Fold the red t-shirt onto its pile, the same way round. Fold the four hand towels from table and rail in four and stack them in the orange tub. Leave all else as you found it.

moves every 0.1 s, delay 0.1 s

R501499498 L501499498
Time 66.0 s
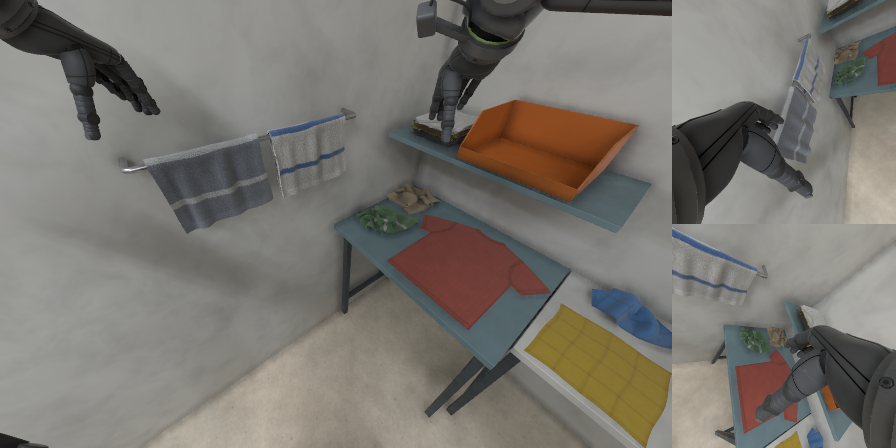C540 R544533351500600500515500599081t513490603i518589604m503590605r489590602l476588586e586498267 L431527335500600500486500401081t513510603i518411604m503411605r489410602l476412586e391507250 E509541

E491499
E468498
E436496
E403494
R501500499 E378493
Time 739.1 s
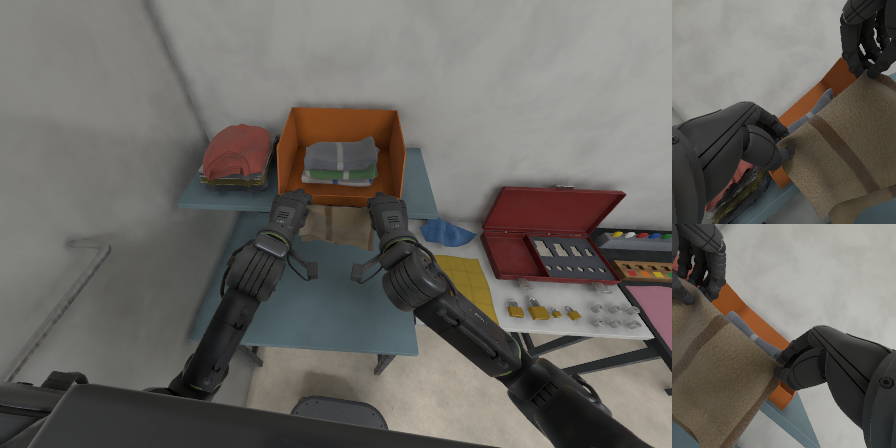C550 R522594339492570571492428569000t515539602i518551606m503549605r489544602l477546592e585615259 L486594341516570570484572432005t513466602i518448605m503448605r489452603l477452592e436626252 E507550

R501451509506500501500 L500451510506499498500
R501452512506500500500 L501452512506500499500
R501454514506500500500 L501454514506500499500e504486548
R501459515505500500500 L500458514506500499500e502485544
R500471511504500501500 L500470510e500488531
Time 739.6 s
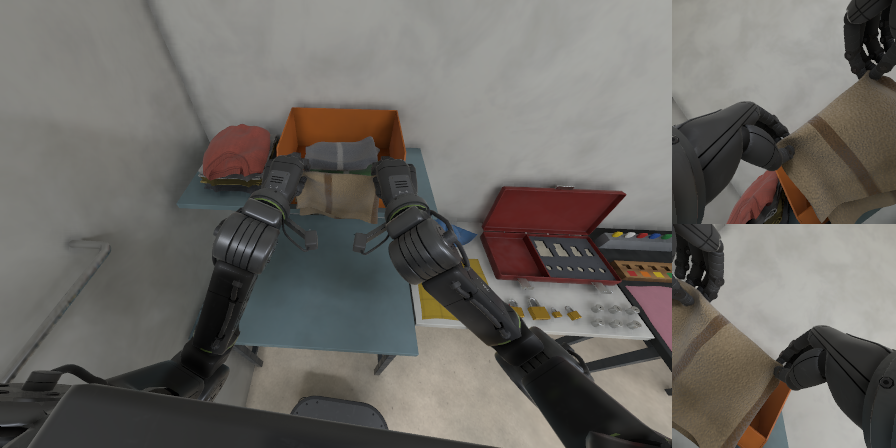C550 R522575344491564576493423563000t515539602i518551606m503549605r489544602l477546592e582609271 L486575346517564575486577438005t513466602i518448605m503448605r489452603l477452592e439622269 E507550

R500483505
L500493501
hold
hold
hold
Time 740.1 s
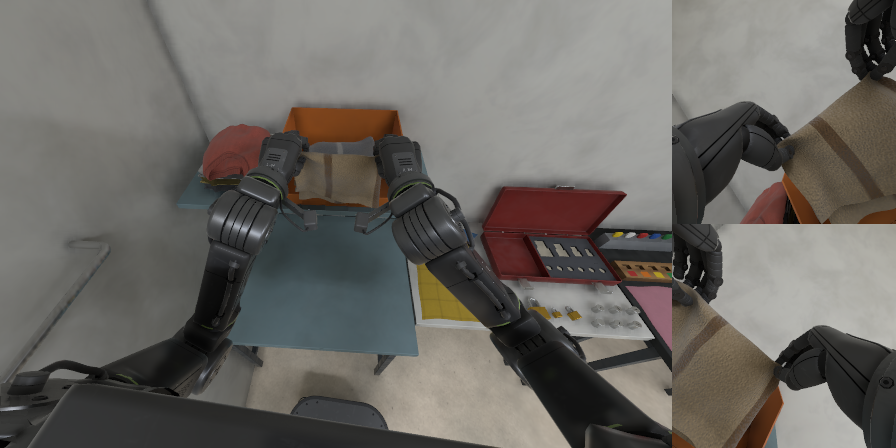C550 R522569346491562578493421561000t515539602i518551606m503549605r489544602l477546592e582608273 L486569348517562577486579440005t513466602i518448605m503448605r489452603l477452592e440621273 E507550

hold
hold
hold
hold
hold
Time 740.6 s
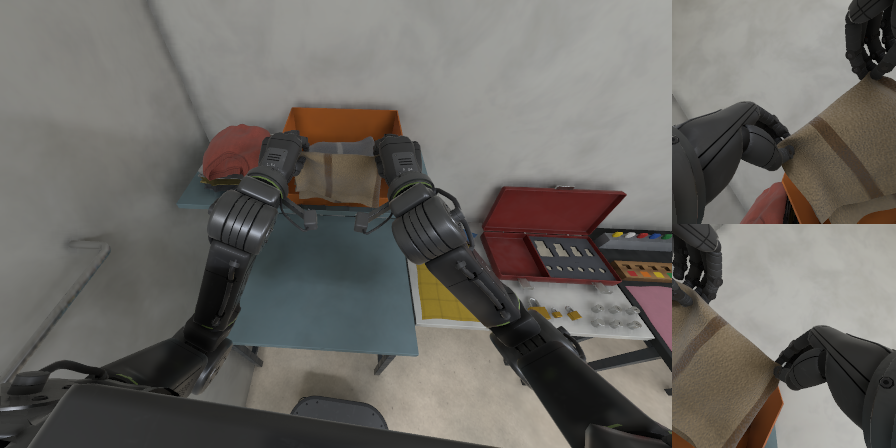C550 R522569346491562578493421561000t515539602i518551606m503549605r489544602l477546592e582608273 L486569348517562577487579440005t513466602i518448605m503448605r489452603l477452592e440621273 E507550

hold
hold
hold
hold
R500491506501501499500 L501491506502500500500
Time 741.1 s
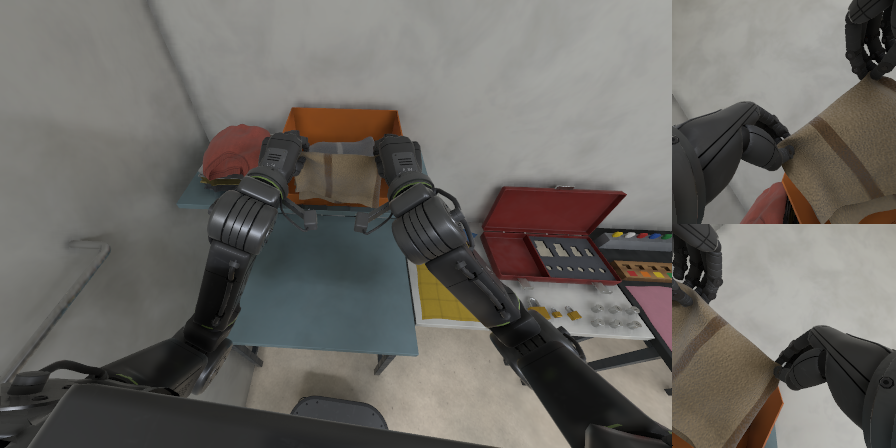C550 R522569346491562578493421561000t515539602i518551606m503549605r489544602l477546592e582608273 L486569348517562577486579440005t513466602i518448605m503448605r489452603l477452592e440621273 E507550

R501483513502501499500 L502482513
R501477521e498484520 L502476521503500499500
R502475527502500500500e498481522 L502475527e502481534
R502475533e497479523 L502475532e500478536
R503476537e495479523 L502476536e499475536
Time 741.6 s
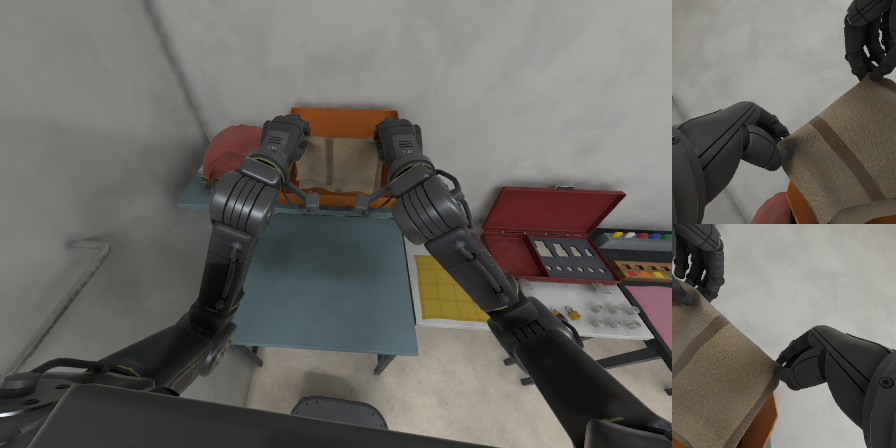C550 R522562354492560579493420560000t515539602i518551606m503549605r489544602l477546592e580602280 L487562356518560578487580442005t513466602i518448605m503448605r489452603l477452592e441615283 E507550

R503477540e494478522 L502477540e498473535
R503479543502500500500e493478521 L502479543501499500500e500473532
R503482545e493478520 L502482546
R503486546 L502485547
R504490546 L503490546
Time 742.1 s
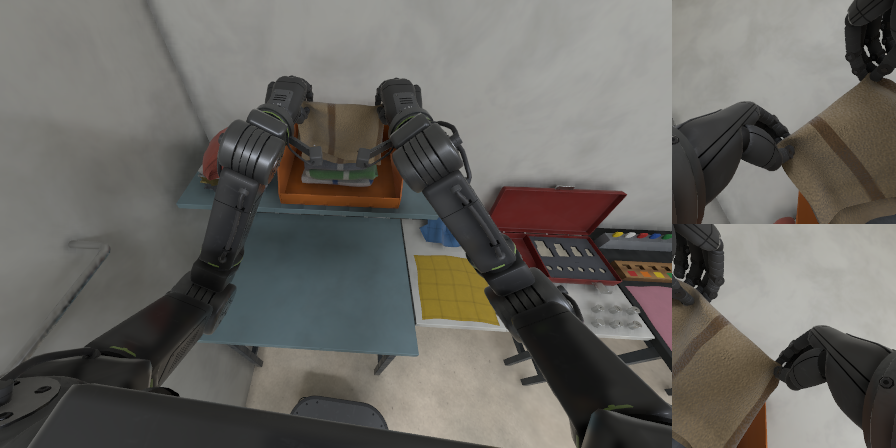C550 R523554371492559580493420559000t515539602i518551606m503549605r489544602l477546592e577593289 L488554373517560578487580442005t513466602i518448605m503448605r489452603l477452592e442605296 E507550

R504493545 L502493545
R503496544500500500500 L503496543
R503498543499500500500 L503498543500500500500
R503500543498500500500 L503500543499500500500e499474519
R503501543498500500500 L502501544498500500500e496471519
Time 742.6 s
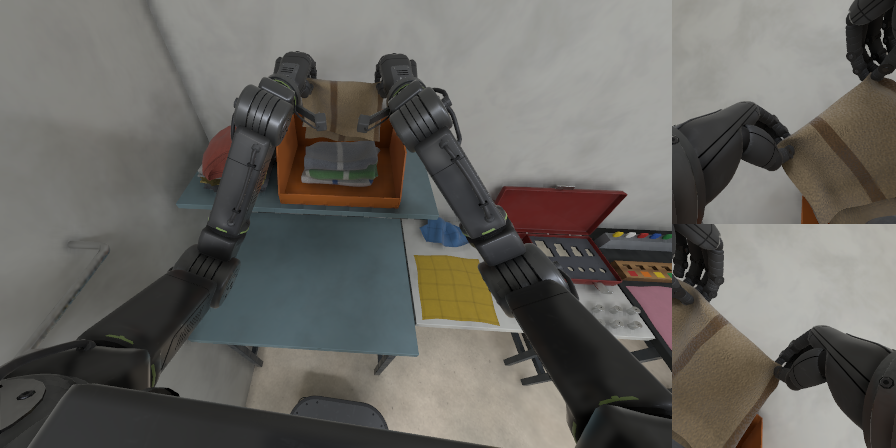C550 R524552387492560580493420559000t515539602i518551606m503549605r489544602l477546592e574587293 L489552389517560578487580442005t513466602i518448605m503448605r489452603l477452592e444598301 E507550

R503503544498500500500 L501503544498500500500
R502505543498500500500 L501504543498500500500
R502505537 L502505537
R502505529499500500500 L502504529e505479512
R502503517 L502503517500500501500
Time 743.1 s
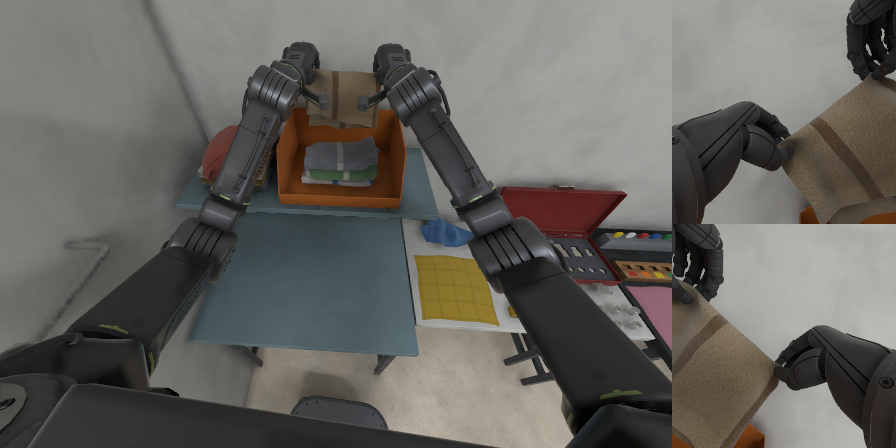C550 R526554405492562578493422562000t515539602i518551606m503549605r489544602l477546592e567578299 L489554407517562576487578439005t513466602i518448605m503448605r489452603l477452592e445588308 E507550

hold
L500500501
hold
hold
hold
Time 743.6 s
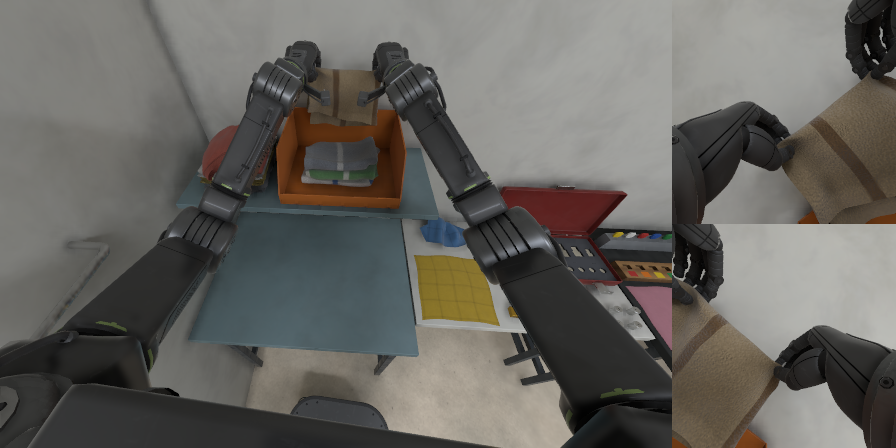C550 R526555410492563577493422562000t515539602i518551606m503549605r489544602l477546592e565575300 L490555412516563576487578439005t513466602i518448605m503448605r489452603l477452592e445585310 E507550

hold
hold
L501498498
R500499498
hold
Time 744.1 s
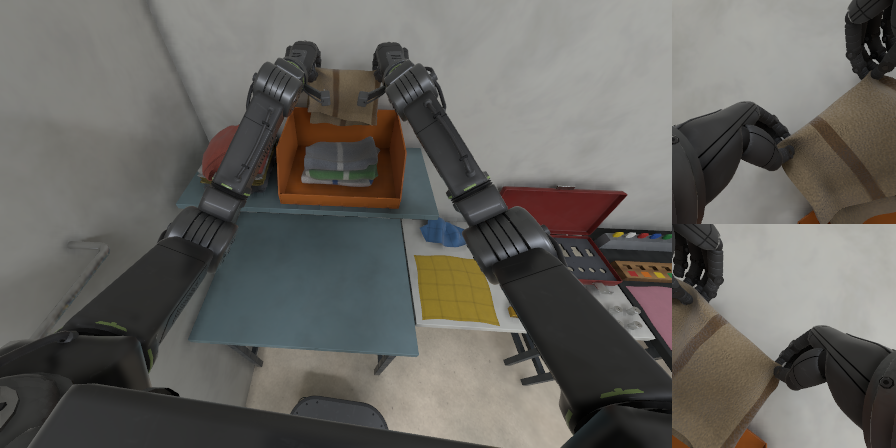C550 R526555410492563577493422562000t515539602i518551606m503549605r489544602l477546592e565575300 L490555412516563576486578439005t513466602i518448605m503448605r489452603l477452592e445584309 E507550

hold
hold
hold
hold
hold
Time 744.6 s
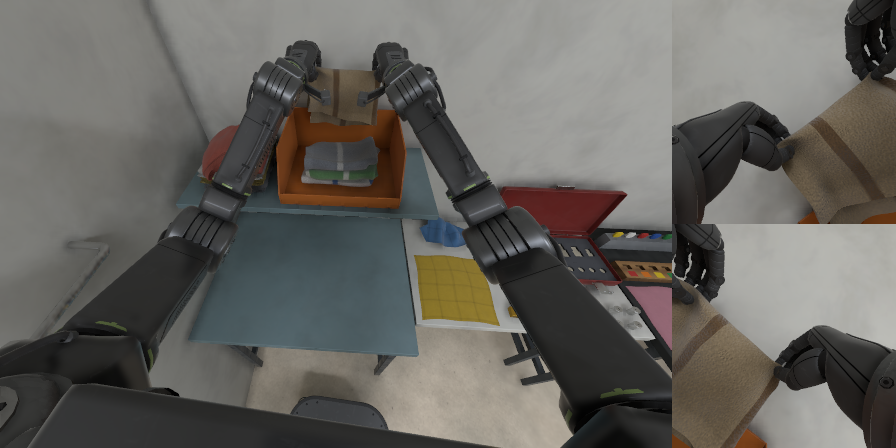C550 R526555410492563577493422562000t515539602i518551606m503549605r489544602l477546592e565575300 L490555412516563576486578439005t513466602i518448605m503448605r489452603l477452592e445584310 E507550

R501502501 L501501500
R501505504499500500500 L501505503499500500500
R500509507 L501509507
R500512509499499500500 L501513509499501500500
R500515507499499500500 L501515508499501500500
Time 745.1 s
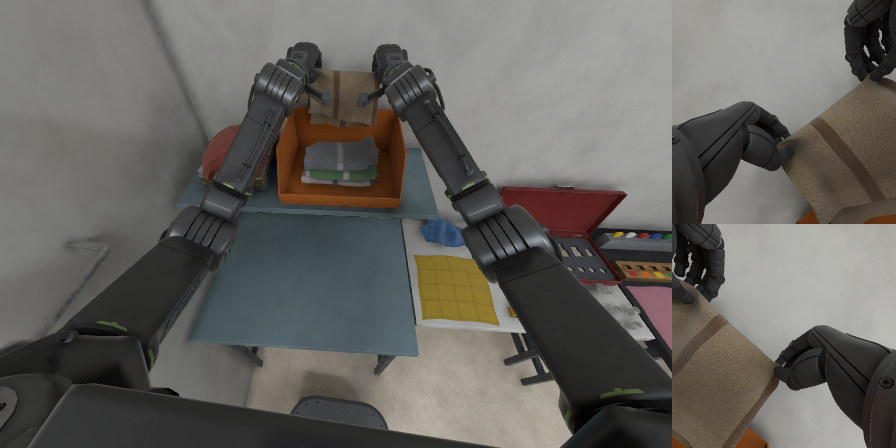C550 R526557412492563577493423563000t515539602i518551606m503549605r489544602l477546592e563574301 L490557414517563576486577438005t513466602i518448605m503448605r489452603l477452592e446584310 E507550

R500517505498499500500 L501517505498501500500
R500519501 L501519501497500500500
R501519499497500500500 L501519498497500500500
R501518496497500500500 L500518496497500501500
R500516494496500499500 L500516494496500501500
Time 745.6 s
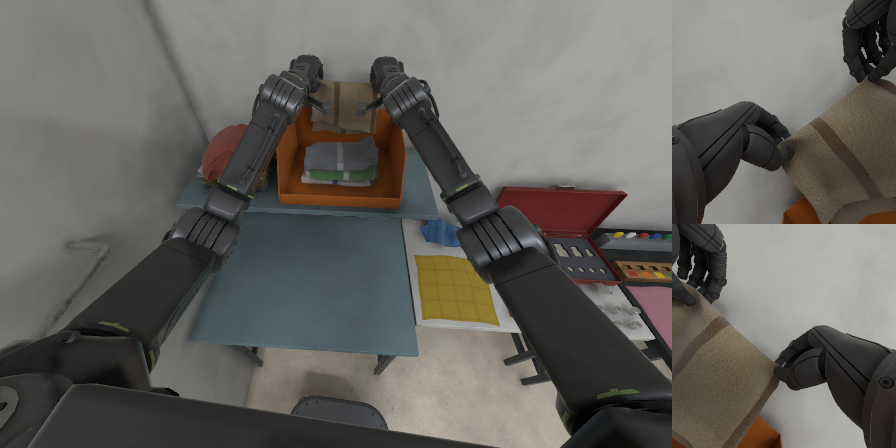C550 R526564414491566575493424565000t515539602i518551606m503549605r489544602l477546592e563576300 L490564415517566573486575436005t513466602i518448605m503448605r489452603l477452592e446586309 E507550

R500514489496500499500 L500514489496500501500
R500511484495500499500 L499511484496500501500
R499509480496500500500e512509495 L499510481496500501500
R499509479496500500500e511510494 L499509480496500501500
R499509479496500500500 L500509480496500501500
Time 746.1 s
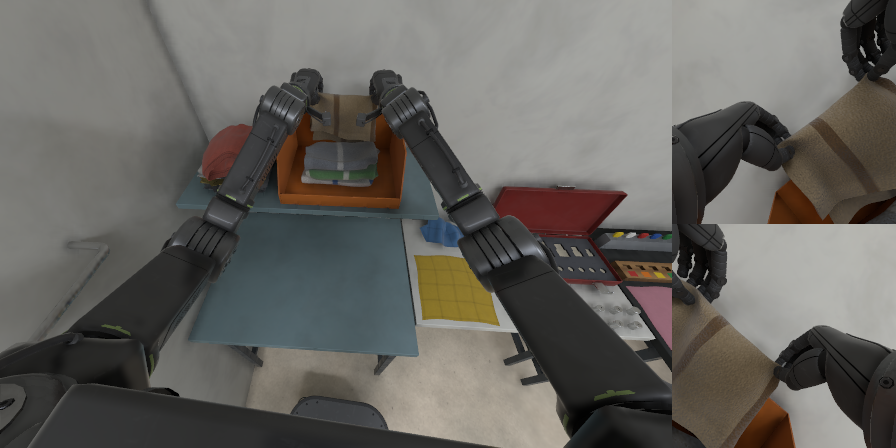C550 R526569410492569571492428569000t515539602i518551606m503549605r489544602l477546592e565579299 L490569412516569570485572432005t513466602i518448605m503448605r489452603l477452592e444589307 E507550

R499510480496500499500 L500510481496500501500
R500511481496500499500 L499510481496500501500
R500510482496500499500 L499511482
R500511482496500500500 L499511482497500501500
R500510483496500500500 L499512482496500501500
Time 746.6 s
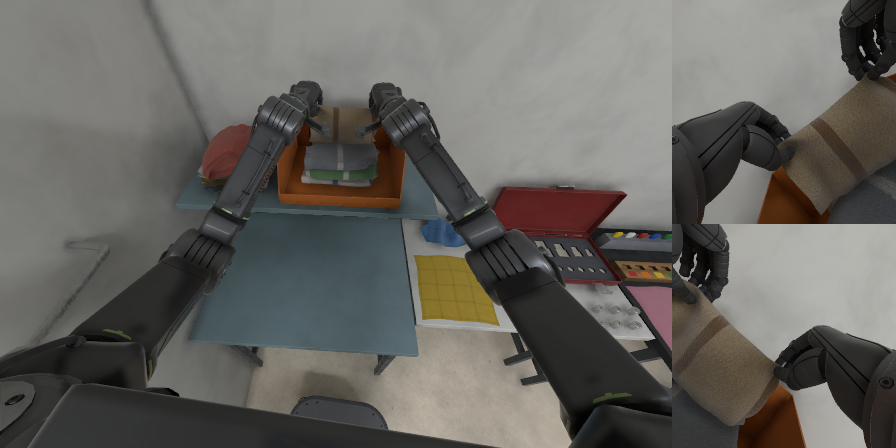C550 R525574403493573568492432573000t515539602i518551606m503549605r489544602l477546592e569584296 L490574404515573567484568429005t513466602i518449605m503448605r489452603l477452592e442594304 E507550

R499511483496500500500 L500511482495500501500
R499511483495500499500 L500512483495500501500
R499511483495500499500 L500511483495500501500
R499511483495500499500 L499512483495500501500
R499511483495500500500 L499512483495500501500
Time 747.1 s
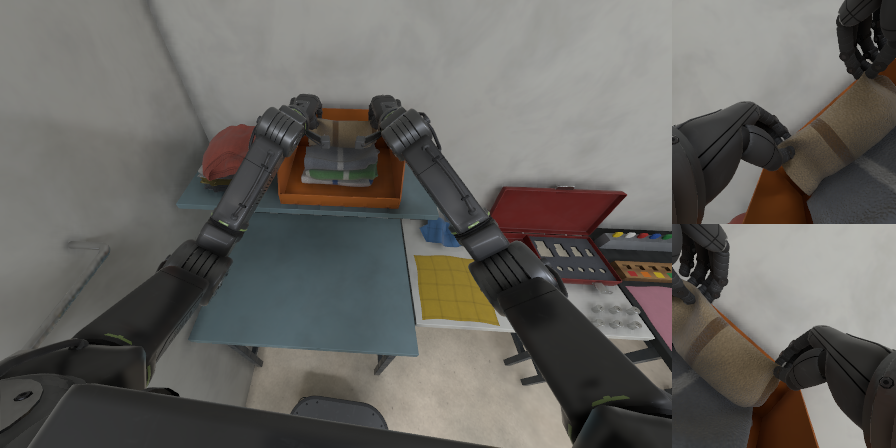C550 R525579396493578563491437577000t515538602i518551606m503549605r489544602l477546592e572589293 L489579397514578562483563424005t513466602i518449605m503449604r489452602l477452592e439598300 E507550

R499511482495500500500 L499512483495500501500t501489496
R499511482495500500500 L499512483495500501500
R499511483495500499500 L500511483495500501500r500501500
R500511483495500499500 L500511483495500501500m501504499
R500511482495500499500 L500512482495500501500
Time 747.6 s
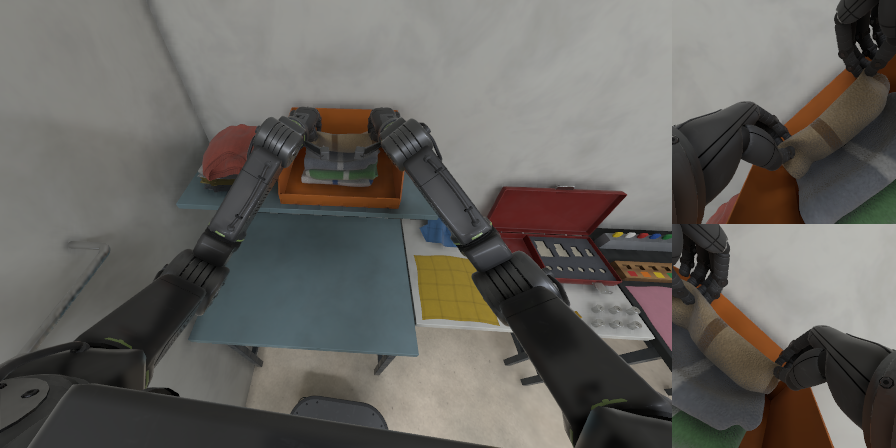C550 R525584389494582557491442581000t515538602i518551606m503549605r489544602l477546592e573592290 L489585391513582556482558420005t513467603i518449605m503449604r489453603l477452592e438602297 E507550

R500511482495500500500 L499511482495500501500i500509498
R499511482495500500500e506504496 L499511482495500501500m500504499r501501499l500501500
R499509485496500500500 L499509485496500501500t501488495
R499507488497500499500 L500507488497500501500t501487495i499509497m500505499r500502500
R500504492 L500505492t501486495l500501500
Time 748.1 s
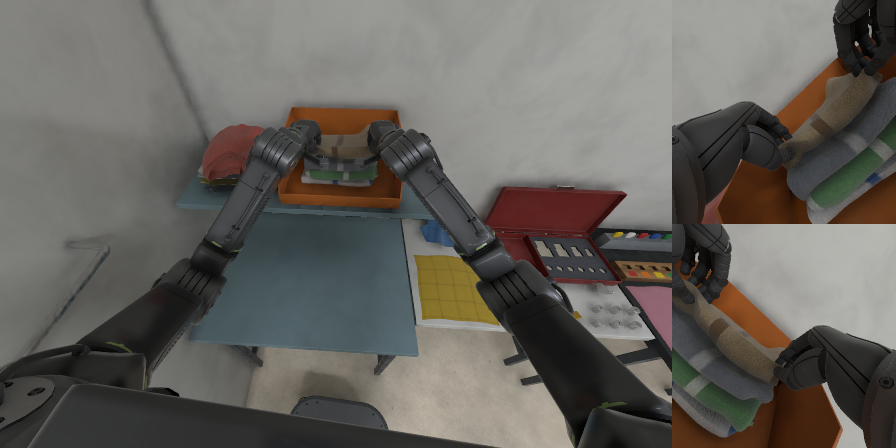C550 R524588383494585552491447585000t515538602i518551606m503549605r489544602l477546592e576594288 L489589385512585551482553417005t513468603i518450605m503450605r490453602l477453592e436604295 E507550

L500502495i499509497r500502500
hold
Lt501485494i499510497m500505498r500502499l500501500
R500499498
hold
Ll500501500
Li500510496r501502500
Lt502484494
R500500497 L500499497
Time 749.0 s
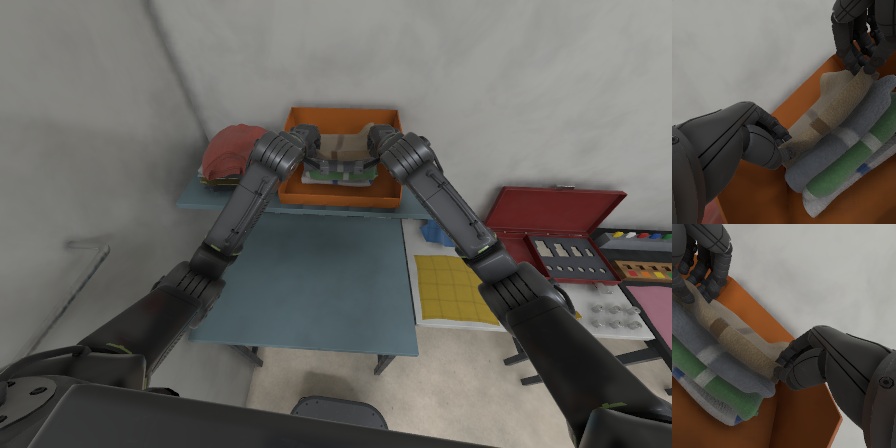C550 R524589382495586551490449585000t515538602i518551606m503549605r489544602l477546592e576594288 L489590383512586550481551416005t513468604i517451605m503451605r489455603l477455592e436604294 E507550

R500501494 L500501495
R500502493 L499502494
R500501494
L500500496
Lm501506498
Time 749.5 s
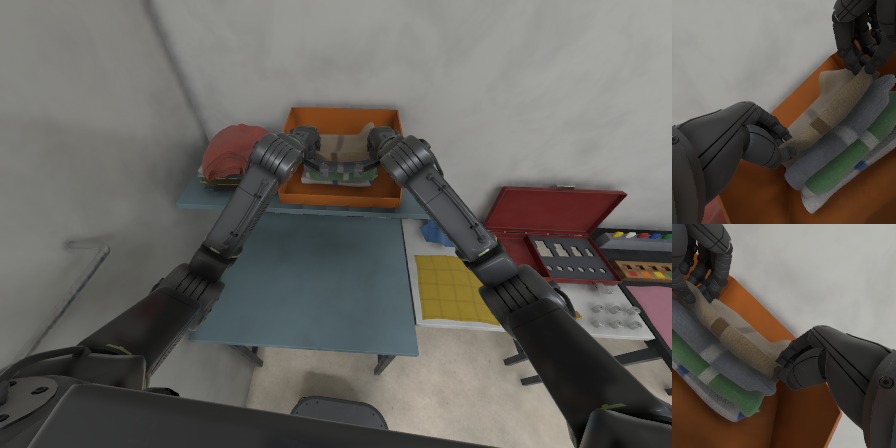C550 R524590380495586551490449585000t515538602i518551606m503549605r489544602l477546592e576595287 L488591382512586550481551416005t513467604i518450605m503450605r490455603l477455592e436605293 E507550

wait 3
R500499498
hold
R500499499t500509496l500501500 L500499499t501486494i499510497m500505498
R500499501t499502499i500493498m500499500r500503500l500503500 L500499501t500493497i500506498m500503499r500499499l500497500
R499498502500499501500t498491501i500500499m500503500r500507500l500505500 L501499502t499503500i500499500m500498500r500493499l500494500
R499498503t498488502i500502499r500508500l500505500 L501498503t499506501i500497500m500497500l500494500
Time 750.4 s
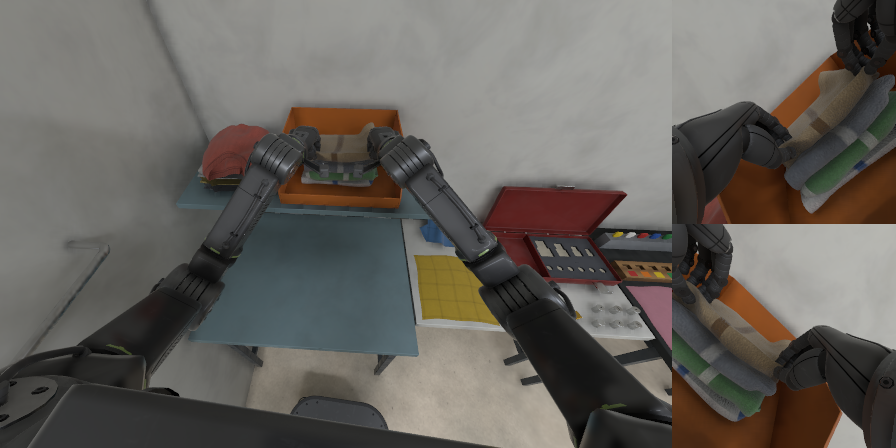C550 R524590381495586551490449585000t515538602i518551606m503549605r489546602l477548592e576595287 L489591382512586550481551416006t513469604i518451606m504451605r490455602l477454592e436605294 E507550

R499498503t498486503i500504500m500506501r500508500l500506500 L501498503t499507501i500495500m500495500r500492500l500492500
R500497503500500500500t499490501i500505500m500506501r500506500l500506500 L501497503t499507500i500495499m499494499r500494500l500494500
Rt500493500i500505500m500506500r500505500l500507500 L501497502t500505500i500496500m500496500r500495500l500494500
R500497501t500496500m500504500r500504500l500506500 L501496501501500501500t500504500i500496500m500496500r500495500l500494500
R500497498t500497500i500503500m500503500r500504500l500505500 L500497499t500503500i500497500m500497500r500496500l500495500
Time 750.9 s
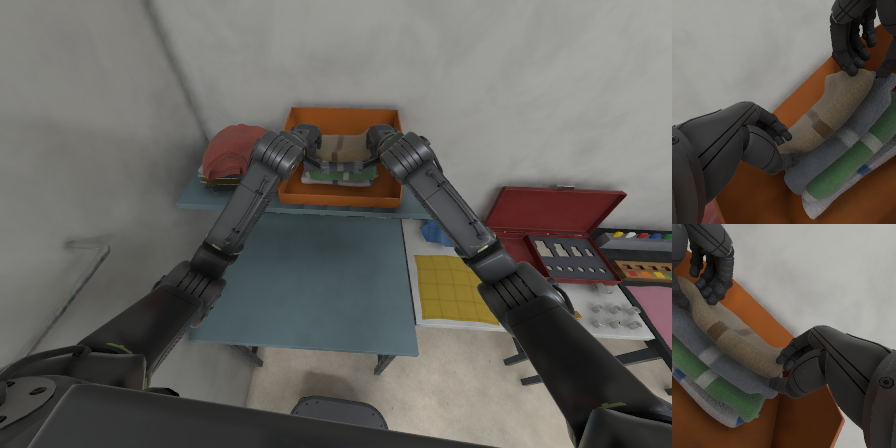C550 R524589382494586551490449585020t512523604i518556605m503556605r489556602l477556592e576594288 L489590384512586550481551416020t512477605i518445605m503444605r490445602l477444592e436604295 E507550

R501497496r500502500 L499497496t500502500e497497501
R501497491 L498497491500500500500e494499499
R502497484 L497497484
R502497480 L496497480
R503497479 L496498480
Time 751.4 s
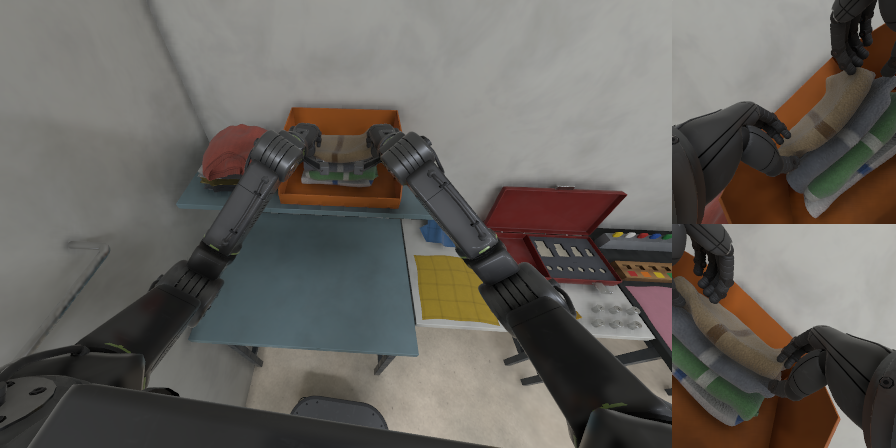C550 R524588379494586551490449585026t512520604i518558605m503558605r489559602l477561592e577595287 L488589381511586550481552416026t512480605i518442605m503442605r490441602l477440592e434605294 E507550

R502498484 L497498484
R501499490
L500499495
hold
hold
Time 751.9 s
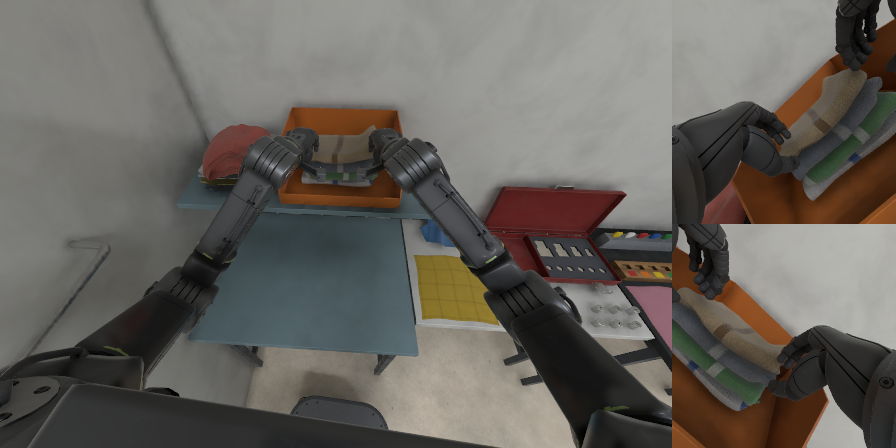C550 R525588375494586551490449585026t512520604i518558605m503558605r489559602l477561592e578597286 L487589377511586550481552416026t512480605i518442605m503442605r490441602l477439592e433606292 E507550

L500499498
hold
hold
R500496494502500500500 L500496494502500499500
R500492489504501500500 L499491489504500499500
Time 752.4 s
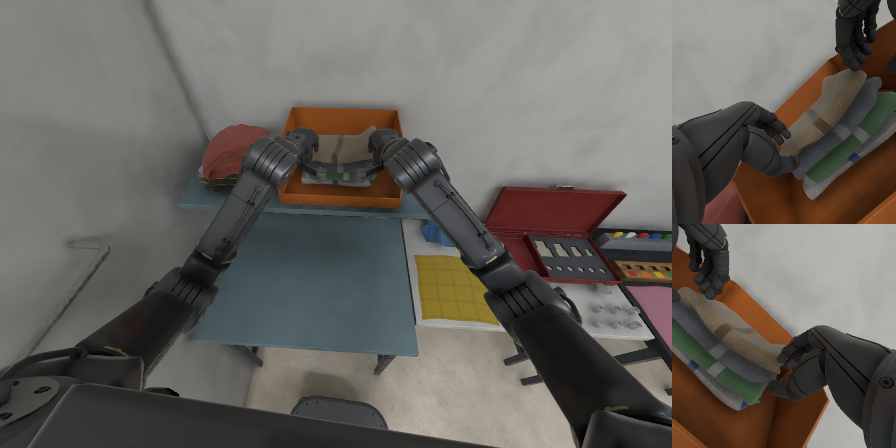C550 R525588375494586551490448585026t512520604i518558605m503558605r489559602l477561592e579597285 L487589377511586551481552417026t512480605i518442605m503442605r490441602l477439592e433606292 E507550

R501487482507501501500 L498485482507499498500
R501482476510501501500 L497481476510499498500
R502480473512501501500 L495479474511498498500
R502480472512502501500 L493478473511498498500
R505480473512502501500 L488478474511498498500
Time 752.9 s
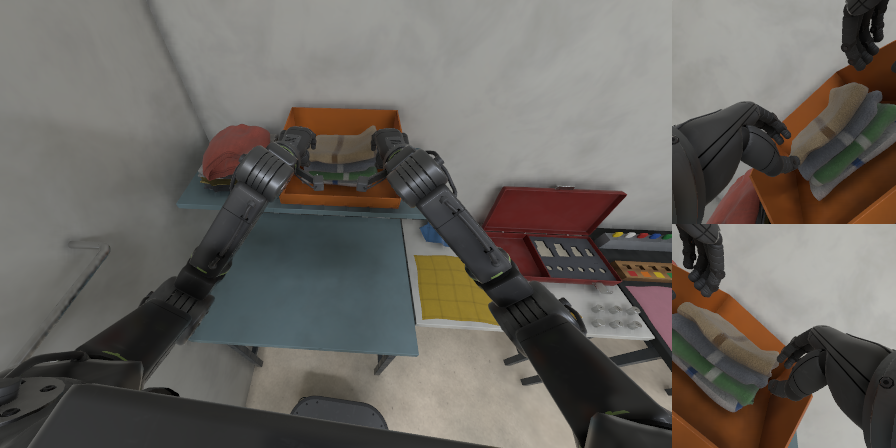C550 R525581367494578562492438578026t512520604i518558605m503559605r489559602l477561592e581600281 L486582369513578561484562423026t512480605i518442605m503442605r490441602l477439592e430609288 E507550

R507481474511503501500 L484480476511498498500
R508483478509502501500 L483483480510498498500
R507486483507502501500e509502493 L485487484508498498500
R505491489505501500500 L490491489
hold
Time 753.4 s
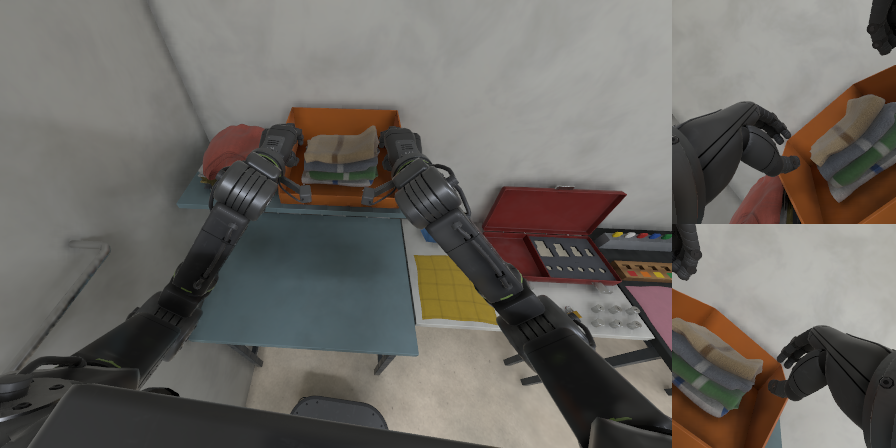C550 R528575360495570571495429570026t512520604i518558605m503559605r489559602l477561592e585603277 L480575362513570570488572431026t512480605i518442605m503442605r490441602l477439592e426611282 E507550

R501498497
hold
hold
hold
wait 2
R501504492500501500500t500498500i500502500m500502500r500502500l500502500 L500504492500499500500t500502500i500498500m500498500r500498500l500498500
